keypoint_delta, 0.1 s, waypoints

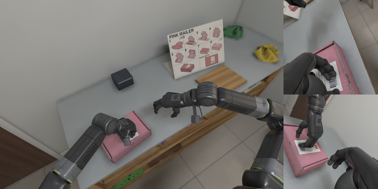R 59 618 371, -20 98 6, -93 -21 30, 60, tips 15 10 124, 24 84 125, 7 84 125, -10 40 66, -21 39 60. L -125 714 301, -14 98 -15, -66 -21 -72, 25, tips 15 -27 124, 24 -67 126, 6 -67 126, -10 -40 66, -22 -39 60. Base. Camera 1561, -6 78 62, 100 8 0

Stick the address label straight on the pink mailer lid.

R499501500504501498496500501t500500500i500500500m500500500r500500500l500501499 L499514500499499497506501502t500500500i500500500m500500499r501500500l500500500 B500500500
